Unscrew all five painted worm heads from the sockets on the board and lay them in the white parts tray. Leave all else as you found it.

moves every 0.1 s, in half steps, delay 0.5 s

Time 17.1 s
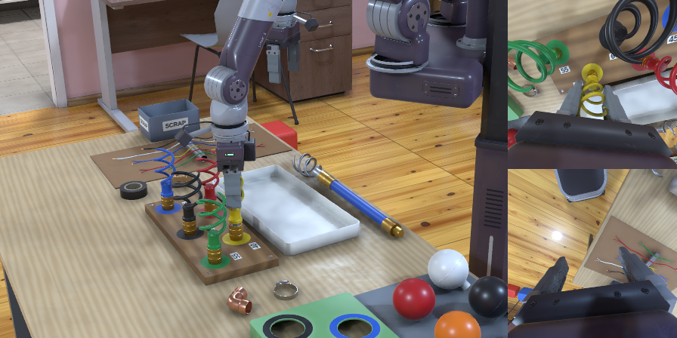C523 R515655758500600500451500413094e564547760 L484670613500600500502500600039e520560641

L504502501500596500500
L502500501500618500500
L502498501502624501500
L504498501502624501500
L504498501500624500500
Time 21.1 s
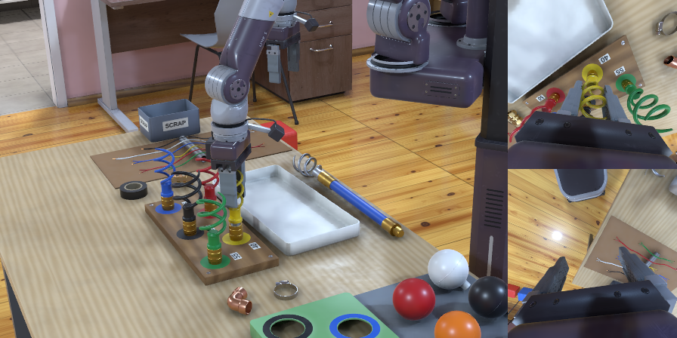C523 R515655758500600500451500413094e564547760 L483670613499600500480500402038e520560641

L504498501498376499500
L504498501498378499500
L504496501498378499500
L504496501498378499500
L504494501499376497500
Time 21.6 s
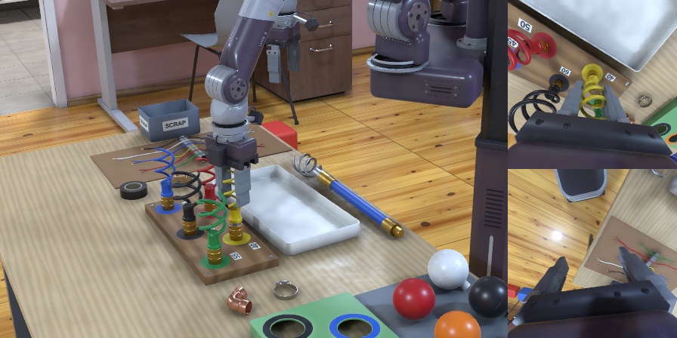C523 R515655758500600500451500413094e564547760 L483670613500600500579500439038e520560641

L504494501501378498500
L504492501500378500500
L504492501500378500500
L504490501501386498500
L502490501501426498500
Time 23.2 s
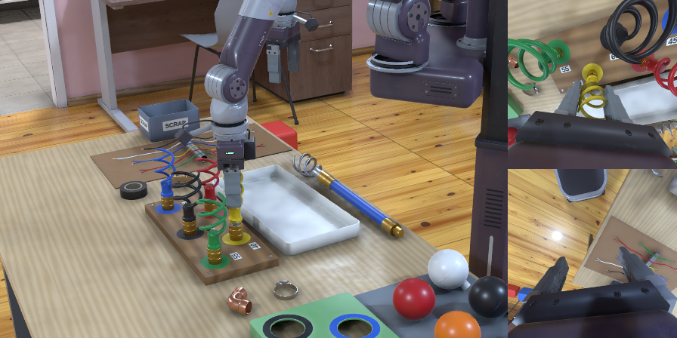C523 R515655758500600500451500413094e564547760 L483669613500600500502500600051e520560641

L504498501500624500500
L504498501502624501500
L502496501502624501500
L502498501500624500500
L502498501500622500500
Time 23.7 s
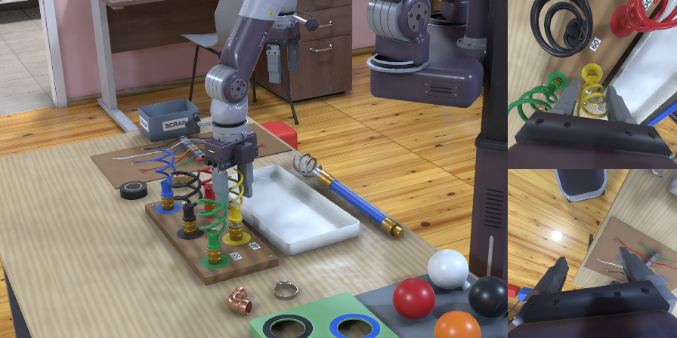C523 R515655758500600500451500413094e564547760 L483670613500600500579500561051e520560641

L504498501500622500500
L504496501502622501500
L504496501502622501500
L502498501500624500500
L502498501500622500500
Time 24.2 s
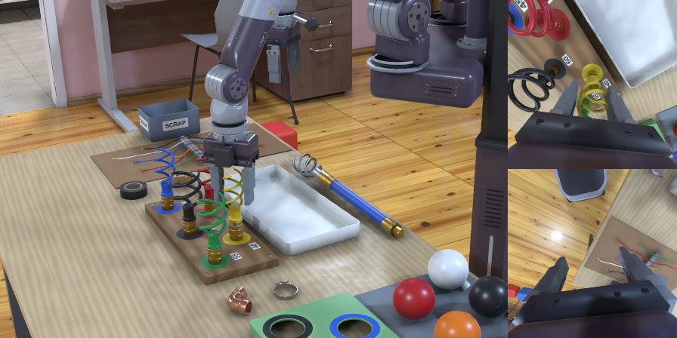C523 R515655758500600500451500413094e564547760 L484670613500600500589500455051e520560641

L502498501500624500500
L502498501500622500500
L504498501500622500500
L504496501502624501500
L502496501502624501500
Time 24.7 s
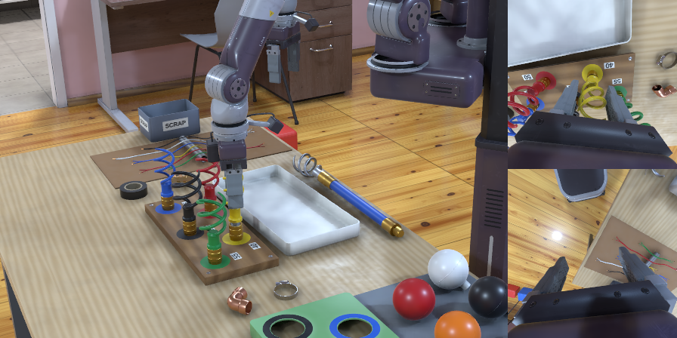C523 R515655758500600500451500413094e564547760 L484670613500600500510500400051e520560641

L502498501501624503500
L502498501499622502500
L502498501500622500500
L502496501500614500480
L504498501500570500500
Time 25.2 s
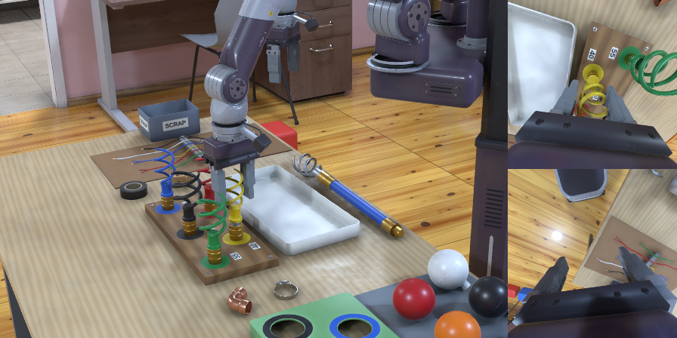C523 R515655758500600500451500413094e564547760 L484670613500600500409500458051e520560641

L504498499500514500500
L502498501500450500500
L502498501500404500500
L502498501500382500500
L502498501498378499500
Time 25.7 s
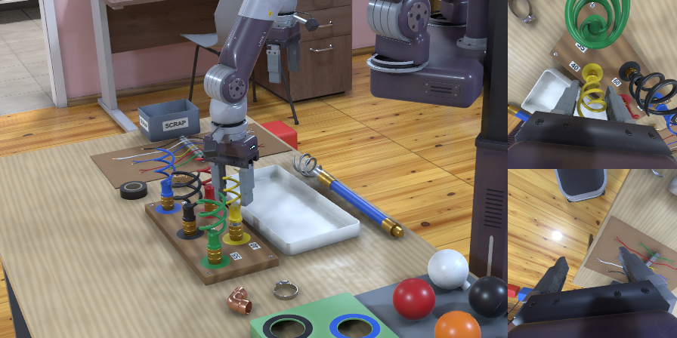C523 R515655758500600500451500413094e564547760 L484670613500600500419500558040e520560641

L502498501498376499500
L504498501498378499500
L504498501498378499500
L504498501498376499500
L504498501500378500500
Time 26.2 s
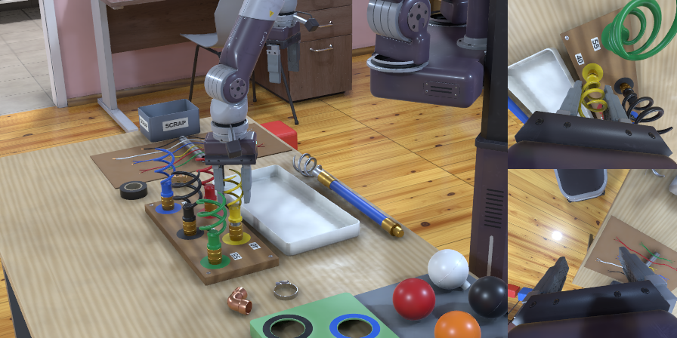C523 R515655758500600500451500413094e564547760 L484670613500600500400500497039e520560641

L504498501500378500500
L504498501500378500500
L504498501500378500500
L504498501500378500500
L504498501500376500500
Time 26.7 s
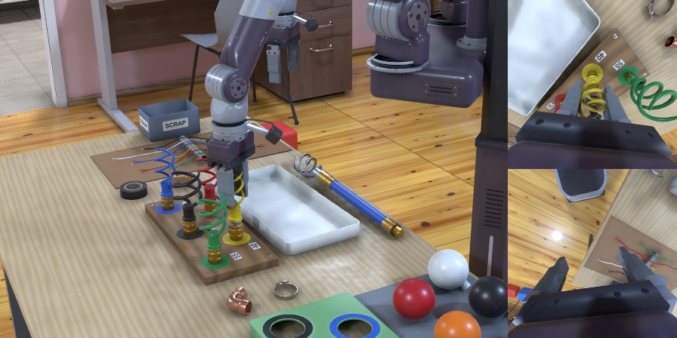C523 R515655758500600500451500413094e564547760 L483670613500600500459500409039e520560641

L504498501500376500500
L504498501499376497500
L504496501499378497500
L504496501498378499500
L504496501498378499500
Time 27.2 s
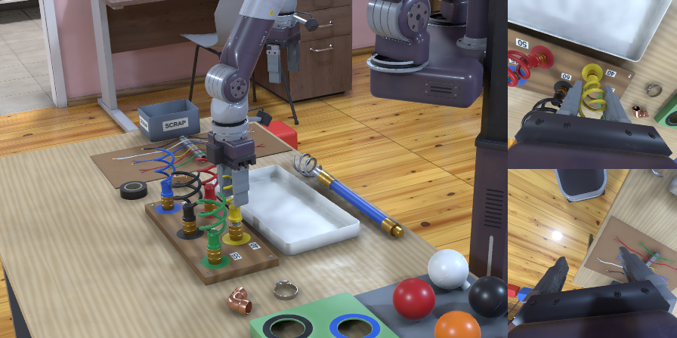C523 R515655758500600500451500413094e564547760 L483669613499600500563500422039e520560641

L504494501498378499500
L504492501500380500500
L504492501500376500500
L504492501501376498500
L504490501501384498500
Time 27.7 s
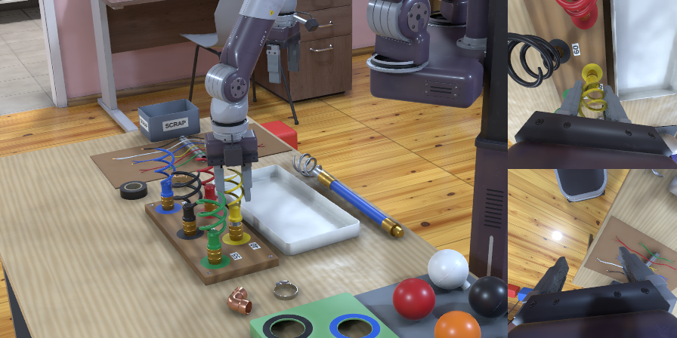C523 R515655758500600500451500413094e564547760 L484669613499600500597501523039e520560641

L504490501500428500500
L502492501500474500500
hold
hold
L502494501500500500512
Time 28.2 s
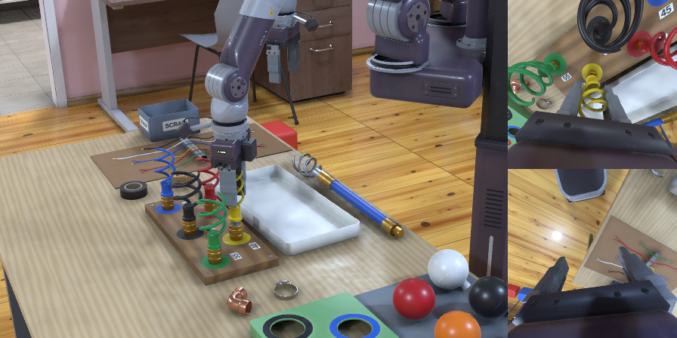C523 R515655758500600500451500413094e564547760 L484669613500600500522500597039e521559641

L502498501500508500500
L504500501500550500500
L504500501500596500500
L502498501500618500500
L502498501500624500500
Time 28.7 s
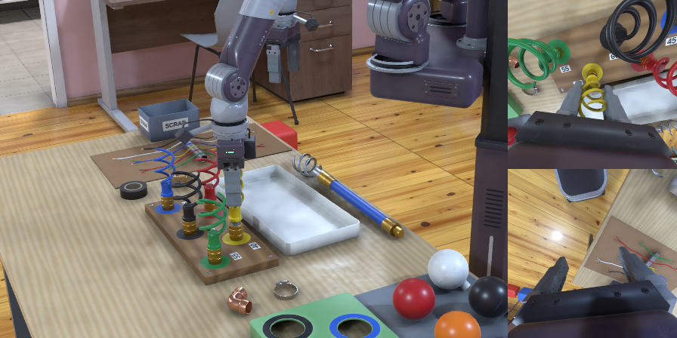C523 R515655758500600500451500413094e564547760 L484669613500600500501500600039e520560641

L504498501502624501500
L504498501502622501500
L504498501500622500500
L502498501500624500500
L502498501500622500500
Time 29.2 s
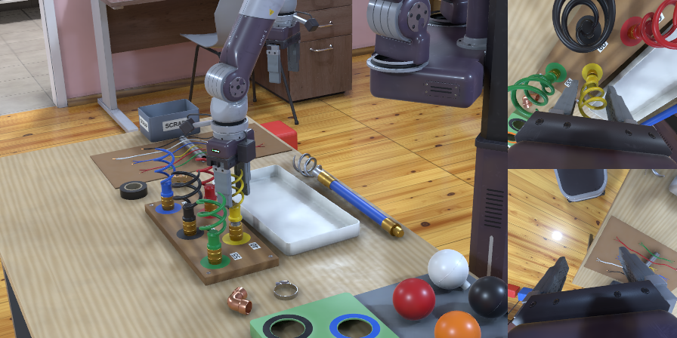C523 R515655758500600500451500413094e564547760 L483669613500600500564500577051e520560641

L502498501502622501500
L504498501502624501500
L504496501500624500500
L504496501500624500500
L502498501500622500500
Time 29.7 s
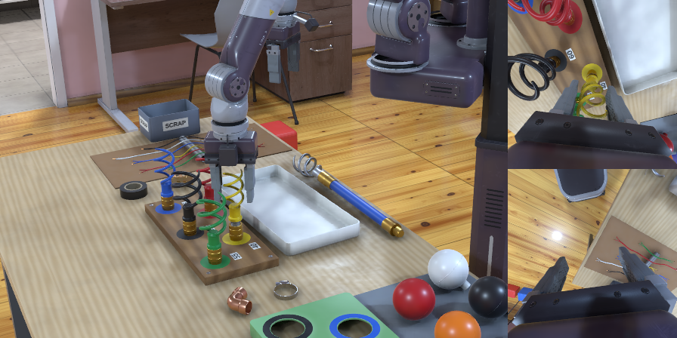C523 R515655758500600500451500413094e564547760 L483669613500600500597500476051e520560641

L503498499500624500500
L502498501500622500500
L502498501500622500500
L502498501502624501500
L504496501502624501500
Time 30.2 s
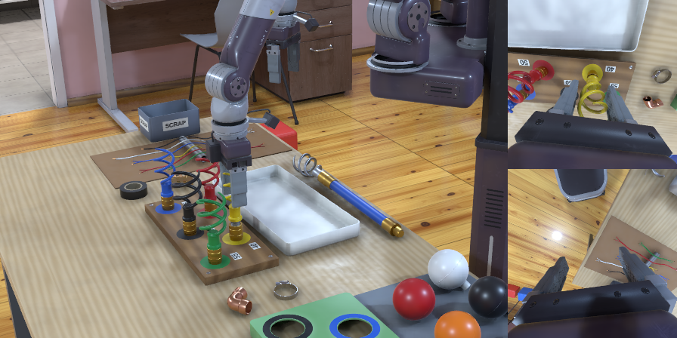C523 R515655758500600500451500413094e564547760 L484669613500600500532500405051e520560641

L504496501500622500500
L502498501499622502500
L502498501501624503500
L502498501502624501500
L502498501500614500480
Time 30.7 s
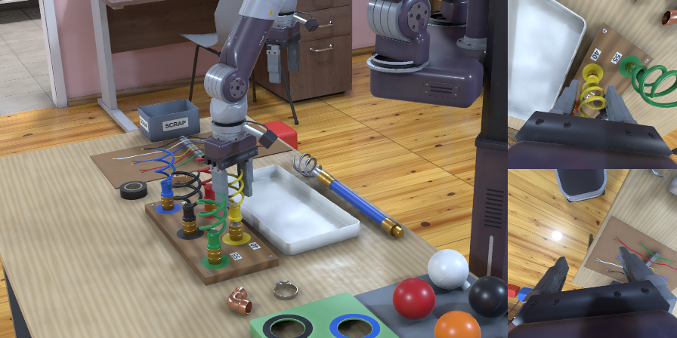C523 R515655758500600500451500413094e564547760 L484669613500600500421500439051e520560641

L502498501500572500500
L502496501499516502500
L502496501499450502500
L502496501500402500500
L504496501500380500490
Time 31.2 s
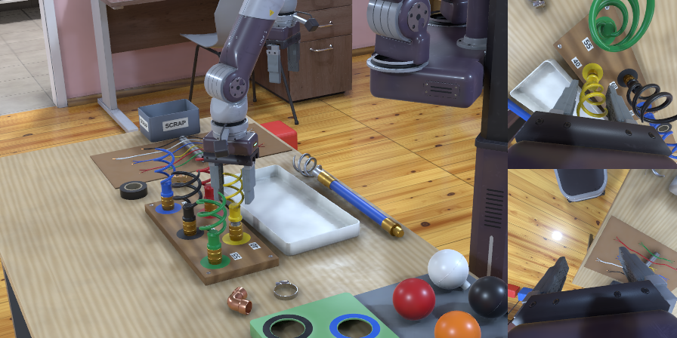C523 R515655758500600500451500413094e564547760 L484669613500600500410500544049e520560641

L504496501498378499500
L504496501498378499500
L504496501500378500500
L502496501500376500500
L502496501500378500500
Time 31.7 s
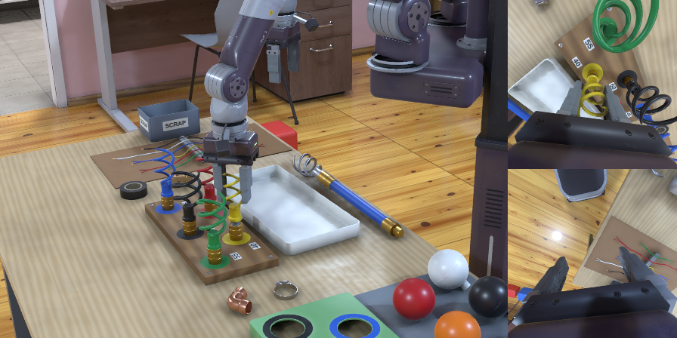C523 R515655758500600500451500413094e564547760 L484669613500600500402500519039e520560641

L502496501500376500500
L502496501498376499500
L502496501498378499500
L502496501498378499500
L502496501498378499500
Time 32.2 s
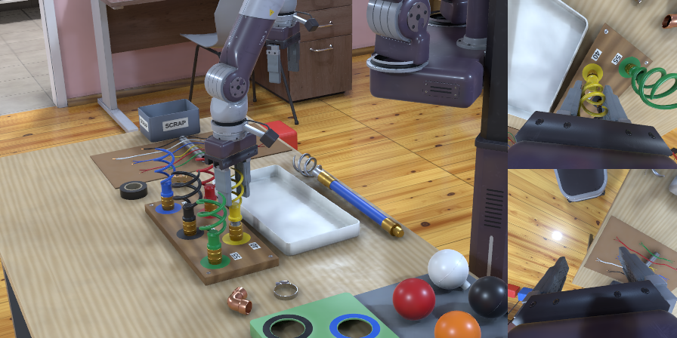C523 R515655758500600500451500413094e564547760 L484669613500600500439500420039e520560641

L502496501498378499500
L502496501498380499500
L504496501498376499500
L504496501498378499500
L504496501498378499500
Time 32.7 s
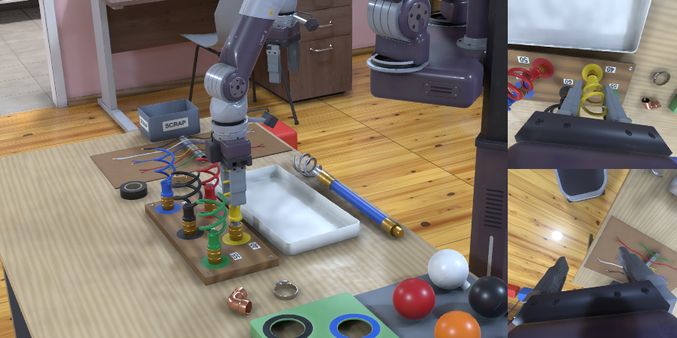C523 R515655758500600500451500413094e564547760 L484669613500600500545500411039e520560641

L504496501498378499500
L504496501500378500500
L504494501500376500500
L504494501500376500500
L504492501500378500500
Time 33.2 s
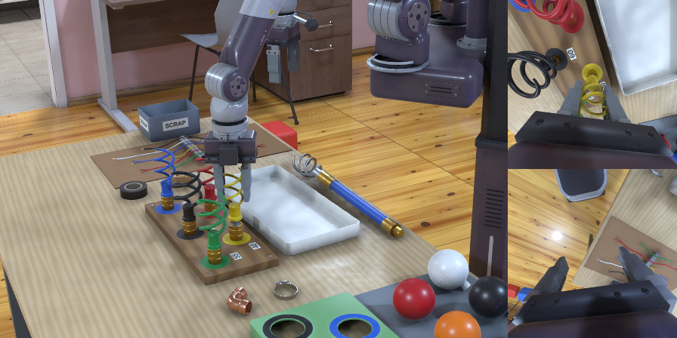C523 R515655758500600500451500413094e564547760 L484669613500600500600500501039e521560641

L502492501500378500500
L502490501500378500500
L502494501498384499500
L502496501498426499500
hold
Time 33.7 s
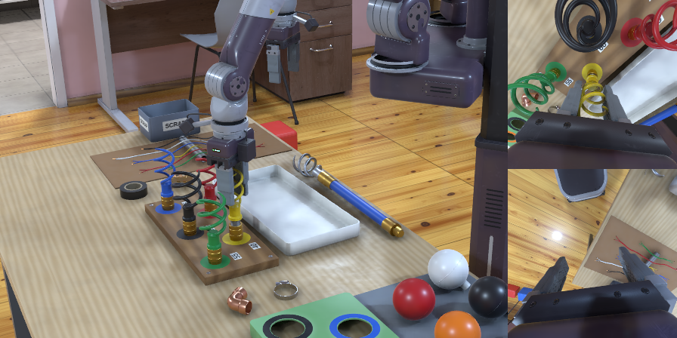C523 R515655758500600500451500413094e564547760 L484669613500600500543500590039e521559642

L502496501500496500500
hold
L504494501
L504484501500506500500
L504470506500516500500
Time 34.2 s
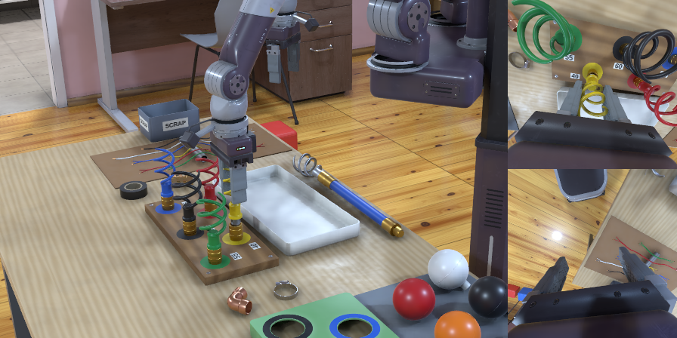C523 R515655758500600500451500413094e564547760 L484668613500600500458500591039e521559642

L511456536503536503500
L523450574510554508500
L536466604520564515500
L544488619529568521500
L547504622536568530500
L549508621542568538500
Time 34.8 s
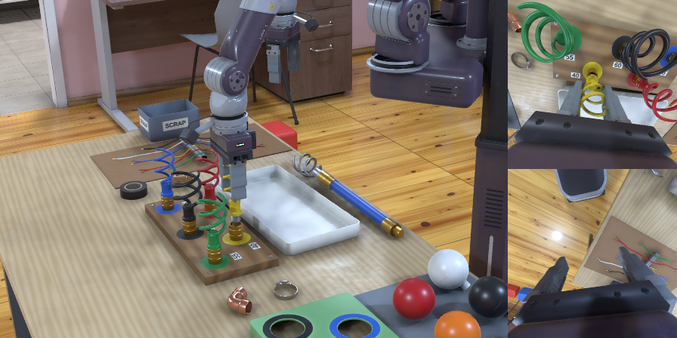C523 R515655758500600500451500413094e564547760 L484666613500600500461500592039e522557642

L550512619542564549500
L550514619542562555500
L548520625537558559500
L542532616530554561500
L533568583521548560500
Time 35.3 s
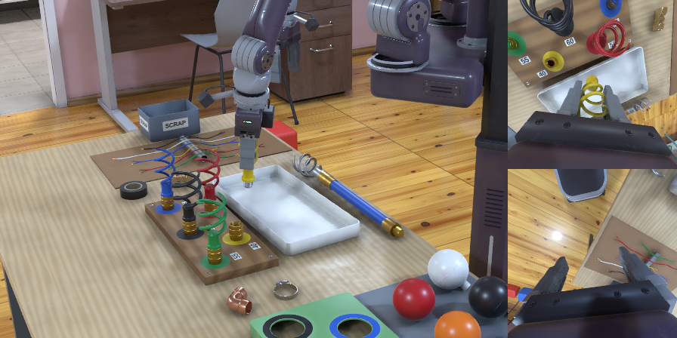C523 R515655758501600500451500413094e564547760 L492660639489597520519482597039e530547650

L521598543513540553500
L512584515505524534500
L508550503500510517500
L506518502
L505504504
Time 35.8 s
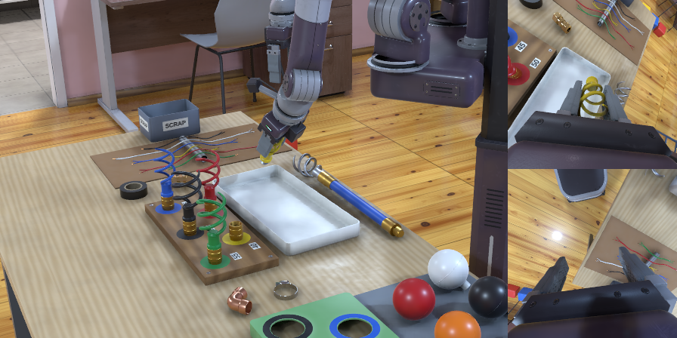C523 R516655758500600500451500413094e564547760 L503666670470574560575481563039e536558649

hold
hold
L503498499500500500513
hold
L503496499500500500500
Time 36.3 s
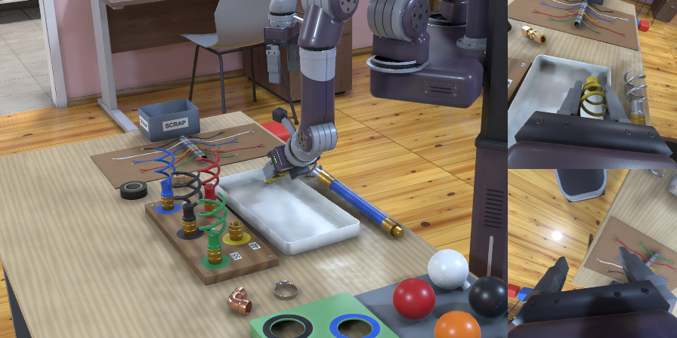C523 R515655758500600500451500413094e564547760 L505683675464561570589500545039e534579643

L503494499
L504486495498500499500
L505474491496502499500
L507454486485506499500
L505438479473516505500
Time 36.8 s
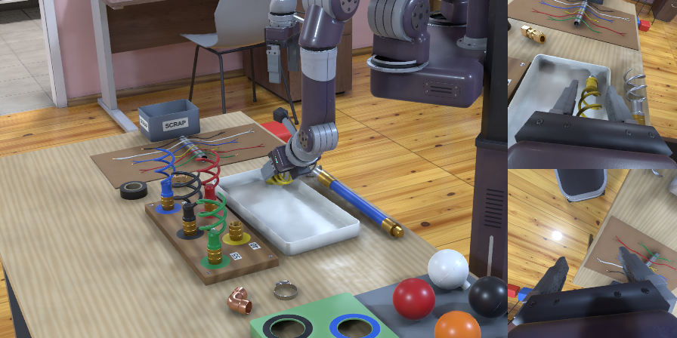C523 R515655758500600500451500413094e564547760 L505683675464562570589500545052e534579643

L497432473457540521500e530410555
Re500502500 L485434471444564533504e528414565
L471438467434582537500
L464442464432592531507
L460444463436596525500
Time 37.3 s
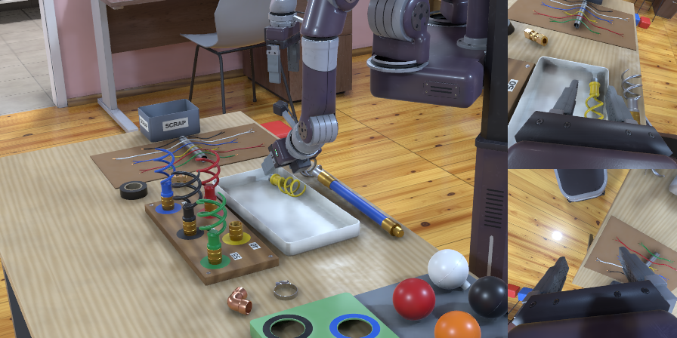C523 R515655758500600500451500413094e564547760 L506679674465564569589501545052e536573644

L455444459439602517507
L451452458444604510500
L444464455452606504506
L438478453460606499500
L434490452469608498500
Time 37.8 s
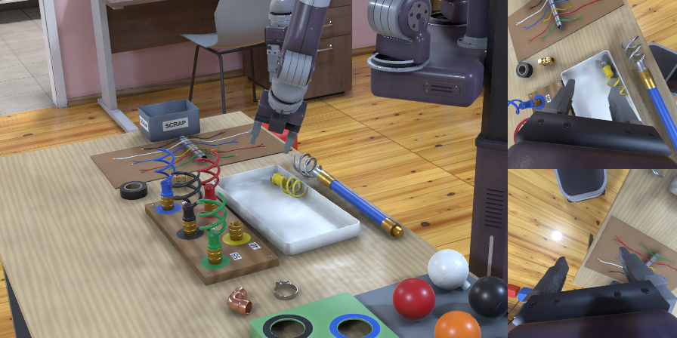C523 R515655758500600500451500413094e564548760 L501661665479587543592533480063e542551659

L433498454479608499500
L436502459487608500500
L446510466496608501500
L458520475499608502500
L477530486499608502500
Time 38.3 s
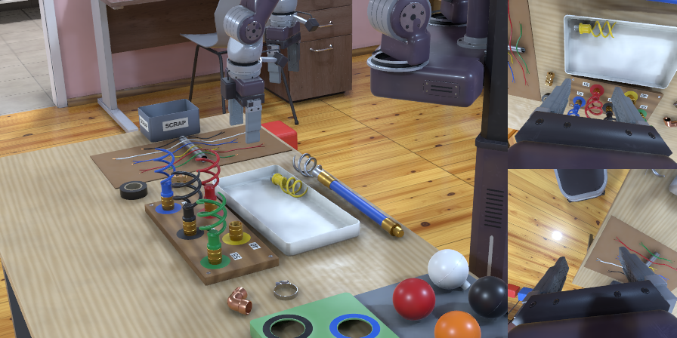C523 R515655758500600500451500413094e564548760 L487650654496599510530510405076e535545666

L489536494499610502500
L498538499500608500500
L502540501500606500500
L504540499501606503500
L504538499501608503500
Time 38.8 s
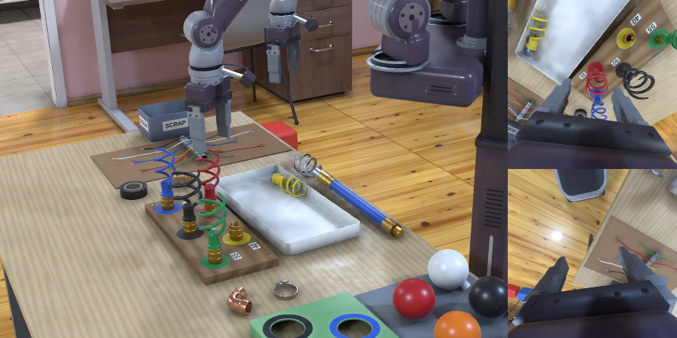C523 R515655758500600500451500413094e564547760 L472652644500600501438501422076e523553662

L504538501502608501500
L501534503499604502500
L502526501499588502500
L504518501500566500500
L504506501500536500500
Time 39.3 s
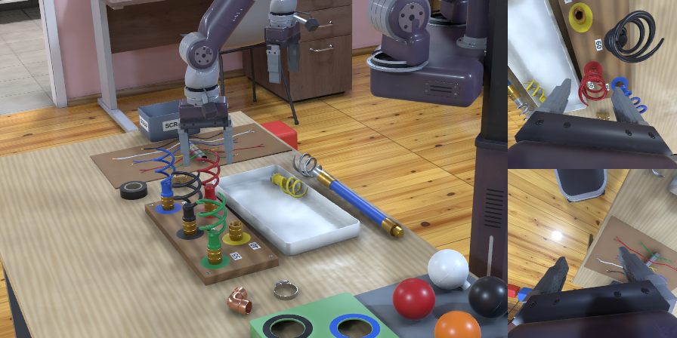C523 R515655758500600500451500413094e564547760 L470663643500600500400500508076e518559661

hold
hold
L503498499
L503498499502500501460
L503498499502500501460
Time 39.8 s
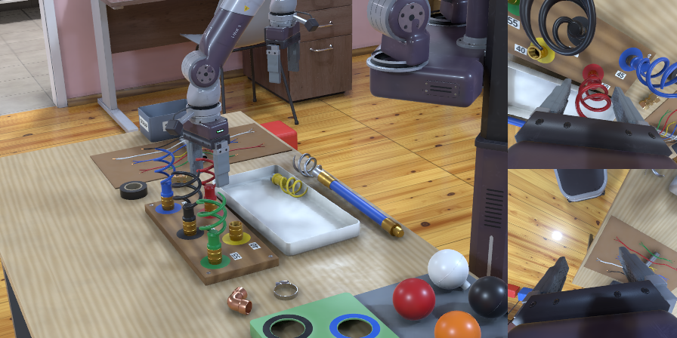C523 R515655758500600500451500413094e564547760 L470671643500600500440500580076e516564660

L501500498499500502472
L505500498500496500500
L505500498500486500500
L505500498500446500500
L505500498500402500500
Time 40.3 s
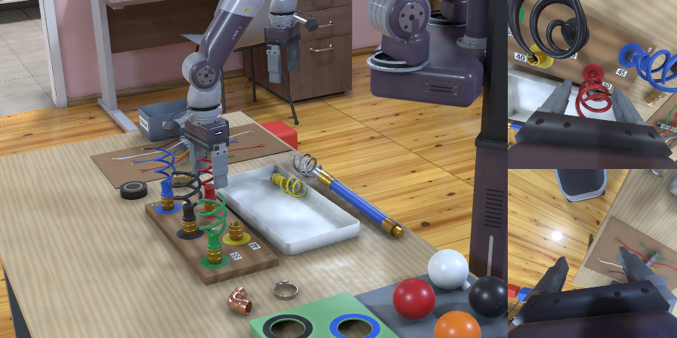C523 R515655758500600500451500413094e564548760 L470672643500600500445500583058e516565660

Re496502499 L505500498500378500500e504506501
L505500498500374500500
L505500498498376499500
L505500498498376499500
L505500498500376500500
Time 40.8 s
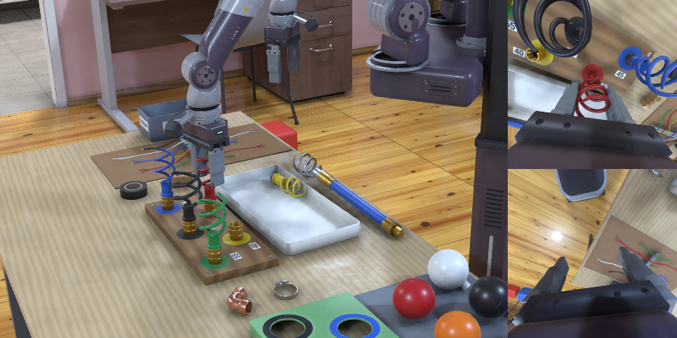C523 R515655758500600500451500413094e564547760 L470672643500600500432500574049e516565660

L505500498500378500500
L505500498500374500500
L505500498498374499500
L505500498498378499500
L505500498498376499500
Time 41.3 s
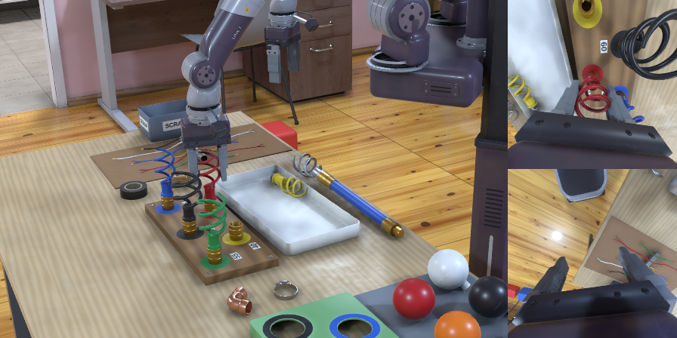C523 R515655758500600500451500413094e564547760 L470672643500600500404500472049e516565660

L505500498498376499500
L505500498498374499500
L505500498498374499500
L505500498498378499500
L505500498499376497500
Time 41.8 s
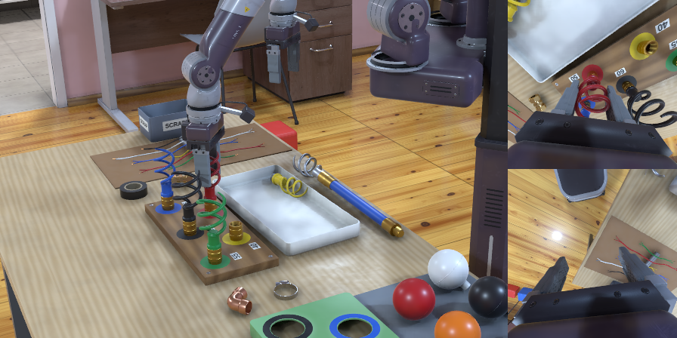C523 R515655758500600500451500413094e564547760 L470671643500600500482500402049e516565660

Re498500499 L505498498501374498500e502506501
L505498498501376498500
L505496498501376498500
L505494498501374498500
L505494498501374498500
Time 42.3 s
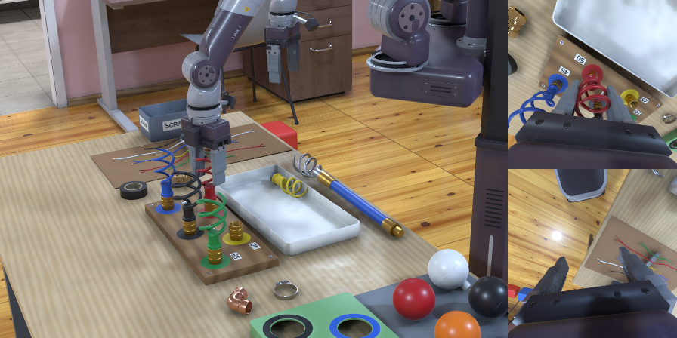C523 R515655758500600500451500413094e564547760 L470671643499600500580501440049e516564660

L505494498501374498500
L505492498501386498500
L505492498500426500500
L505492498500470500500
hold
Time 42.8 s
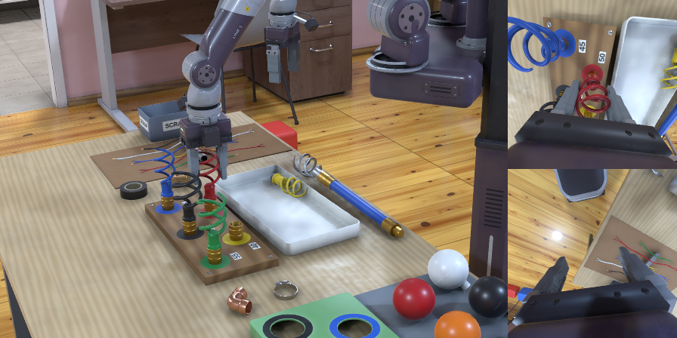C523 R515655758500600500451500413094e564547760 L470671643499600500589501545049e516564660

hold
L505496498500498500512
L505500498500506500500
L503500499500548500500
L500500500500594500500
